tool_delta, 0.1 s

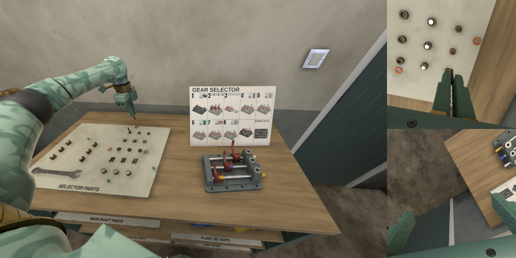R 509 43 209, 0 100 0, -93 0 36, 110. L -304 367 536, 0 100 1, 7 -1 100, 5. Base. Camera 524, 0 66 75, 100 0 0

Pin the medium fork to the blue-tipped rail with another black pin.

R500500500 L462484475501500499495 B500500500
